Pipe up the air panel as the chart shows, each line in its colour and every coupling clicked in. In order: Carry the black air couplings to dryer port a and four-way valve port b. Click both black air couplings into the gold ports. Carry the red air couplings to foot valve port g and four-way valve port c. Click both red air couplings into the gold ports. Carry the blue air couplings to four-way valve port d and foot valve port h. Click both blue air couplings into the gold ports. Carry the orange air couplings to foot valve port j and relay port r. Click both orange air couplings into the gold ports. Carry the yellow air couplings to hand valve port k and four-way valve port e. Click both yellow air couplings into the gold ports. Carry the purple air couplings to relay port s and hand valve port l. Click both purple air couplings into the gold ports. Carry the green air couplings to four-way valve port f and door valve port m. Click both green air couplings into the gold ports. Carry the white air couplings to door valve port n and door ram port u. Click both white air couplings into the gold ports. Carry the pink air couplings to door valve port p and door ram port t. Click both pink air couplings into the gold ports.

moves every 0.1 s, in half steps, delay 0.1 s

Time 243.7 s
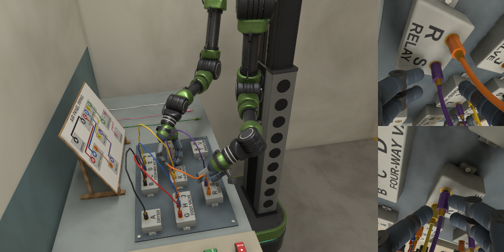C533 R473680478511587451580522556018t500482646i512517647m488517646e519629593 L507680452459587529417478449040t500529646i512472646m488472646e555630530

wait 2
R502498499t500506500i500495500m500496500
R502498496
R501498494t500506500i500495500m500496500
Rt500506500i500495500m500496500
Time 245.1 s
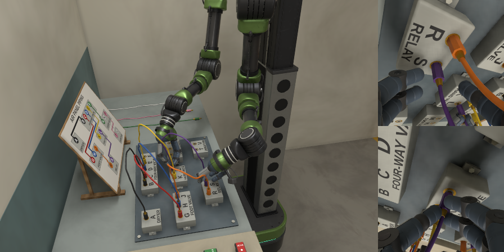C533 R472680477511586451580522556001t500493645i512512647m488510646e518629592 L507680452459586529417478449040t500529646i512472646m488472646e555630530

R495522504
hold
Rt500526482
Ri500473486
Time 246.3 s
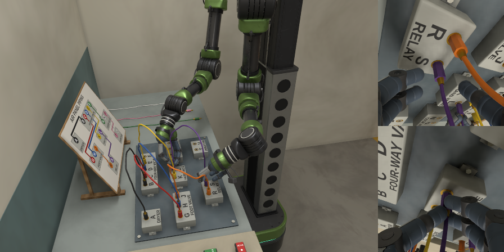C533 R472681478512586451580521556000t500498642i512512647m488512647e518629592 L507680452459586529417477449040t500529646i512472646m488472646e555630530

hold
hold
R489520499
R485520497
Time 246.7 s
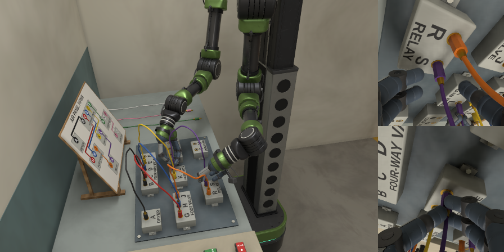C533 R472681478512586451580521556000t500498642i512512647m488512647e518629592 L507680452459586529417477449040t500529646i512472646m488472646e555630530

R483522496
R483524496
R485528497
R485532497
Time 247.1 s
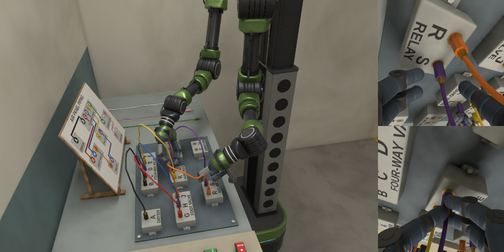C533 R472681478513586451580520556000t500498642i512513647m488512647e517629591 L507680453459586529417477449040t500529646i512472646m488472646e555630530

R486534499
R486536499
R486534499
Rt500520486i500484491m500470485
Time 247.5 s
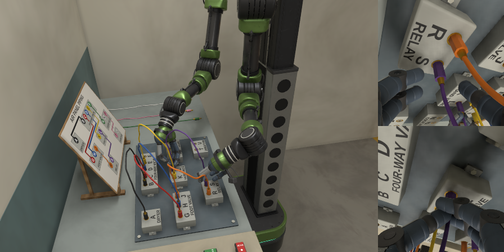C533 R471681477513586450580521556000t500503640i512503643m488515647e517629590 L507680453459586529417477449040t500529646i512472646m488472646e555630530

hold
hold
hold
hold
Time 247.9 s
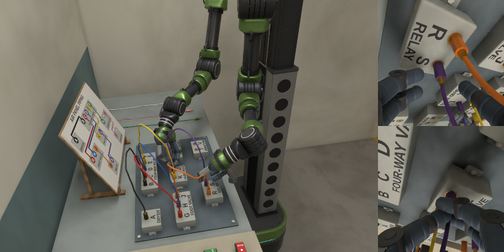C533 R471681477513585449580521556000t500503640i512503643m488515647e517629590 L507680453459586529417477449040t500529646i512472646m488472646e555630530

hold
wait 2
R501512504t500519487m500470486 L499496498t500495500i500504500m500504500
R508498504t500510493i500491495m500477490 L500492500i500505500
R511494504t500492502i500505501m500492497 Lt500495500m500505500
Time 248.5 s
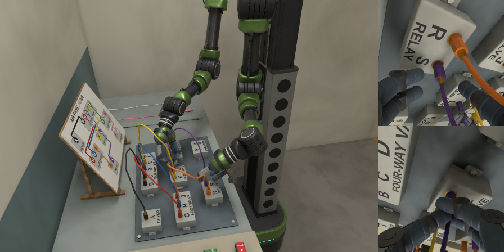C533 R471681477513585449580521556000t500503640i512503643m488515647e517629591 L507680452459586529417477449040t500529646i512472646m488472646e555630530

R512492505t500479505i500515503m500503499 L500494500t500495500i500505500m500505500
R510486515t500477506i500515503m500506499 L510488497t500496500i500505500m500504500
R506478526t500477506m500507500 L522480489t500499500i500500501m500500501
R499472545t500491502i500508502m500504501 L535462479t500490496i500507498m500507498
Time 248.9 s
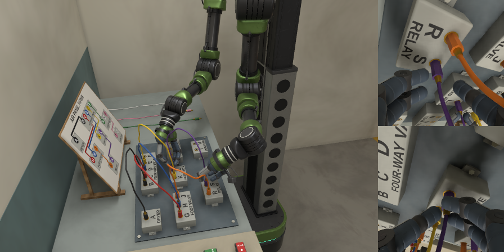C533 R472681478511587451580522556010t500487644i512512645m488516646e518629592 L507679452459587529417478449027t500522646i512479646m488478646e555630530

R492468559501500502500t500499500 L538446468498502501500t500499500i500501500m500502500
R488474570510502499500i500501500 L530426464493514501500t500492497i500507498m500506498
R489484571519506497500m500499500 L516408463486528502500t500504502i500499501m500499501
R492498572526508497500 L494394468479538500500t500503501
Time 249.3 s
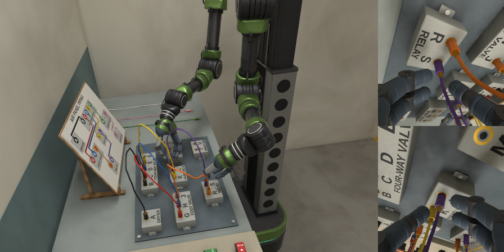C533 R471676485510587452580522556024t500479646i512519647m488520647e521631598 L512671447459587529416477451018t500517644i512482646m488482646e553631526

R494506570530510496500 L476386468476540499500
R495510569530510496500 L456384472474540501500
R495508569530510496500 L440384475474540503500i500499500
R497508568529508497500 L426386481473540505500
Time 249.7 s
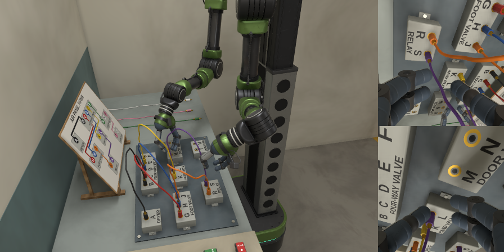C533 R470676495510592463583513555023t500479646i512519646m488519647e522631601 L511657443464590526409473469022t500520645i512482647m488481647e553633515

R497506565529508497500 L415390485473538505500
R497506562529508497500 L407394492474534506500
R498506559526508497500 L401398497477532506500
R499506558526508497500 L398402502477530506500
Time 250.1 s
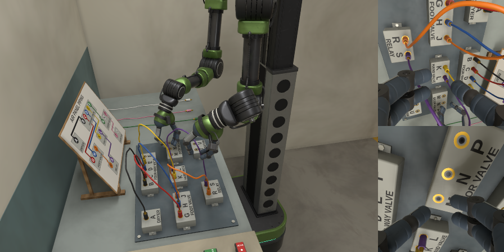C533 R469678506511597478585503552023t500479646i512519646m488519647e522632602 L499639439468593520405469494022t500520645i512481647m488481647e551633501

R498506557524508498500 L394404508478530505500
R499504555524508498500 L391408513480528507500
R500504552522508498500 L389412517480528507500
R500504550522508498500 L389414520481526508500
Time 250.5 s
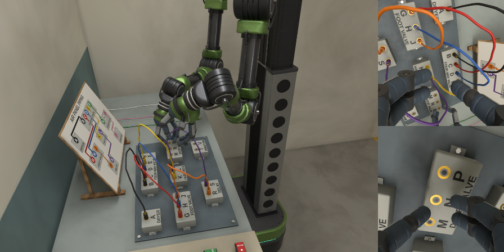C533 R468679516512599492588493547023t500479646i512519646m488519647e522632603 L480622438469594513407467516022t500520645i512481647m488481647e543631488

R500504550522508498500 L389414523480524507500
R500502550522508498500 L388414526481522505500
R501502548519508497500 L388416528481522505500
R500502547519506497500 L389416533483520504500
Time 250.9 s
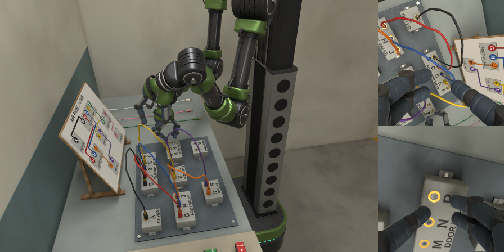C533 R468680524513599503590487542023t500479646i512519646m488519647e522632603 L462608441467594507411467533022t500520645i512481647m488481647e530626478

R502502546519506497500 L390416534483518504500
R502502546519506497500 L392416536481516503500
R502502546519506497500 L395416536480516501500
R501502541517506499500 L405424533482514500500
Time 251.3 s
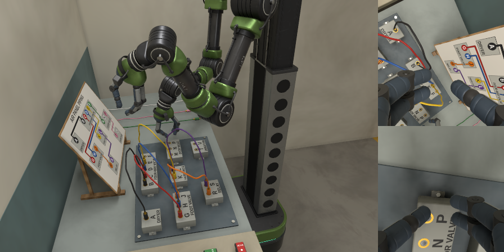C533 R468680532515598513591481537023t500479646i512519646m488519647e522632604 L444596446466594501416470545022t500520645i512481647m488481647e515618472

R501500533514506498500 L422434529484510500500
R501500523 L450456521490506501500
hold
hold
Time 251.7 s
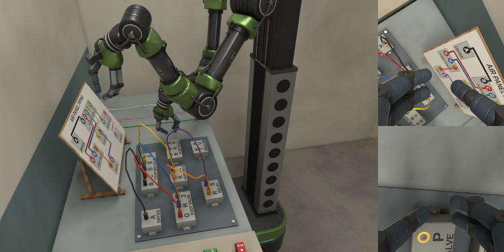C533 R468681537516597520592478533023t500479646i512519646m488519647e522632604 L431586449467594495419474552022t500520645i512481647m488481647e501609471

hold
hold
hold
hold
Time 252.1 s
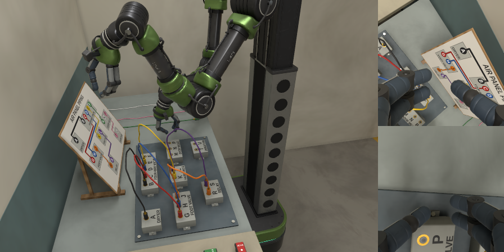C533 R468681538516596521592477532023t500479646i512519646m488519647e522632604 L429584450466594494419474553022t500520645i512481647m488481647e500608471

hold
hold
R501500502
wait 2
B500502498
B500507489
B500514476
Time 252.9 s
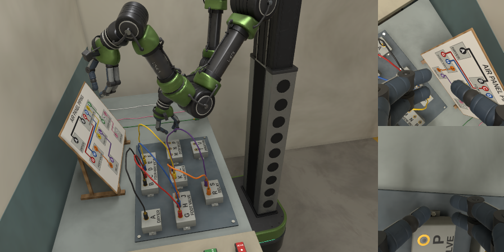C533 R468681538517596521592477532023t500479646i512519646m488519647e522632604 L429584451466594494420474554022t500520645i512481647m488481647e500608471

B501522463
B501529452
B502535442
B502539433
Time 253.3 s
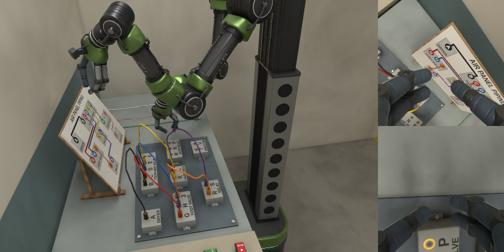C533 R467681539519596519595477521023t500479646i512519646m488519647e527632599 L418584457466594498426475563022t500520645i512481647m488481647e493608469

B503543426
B503545422
B503546420
B503546421
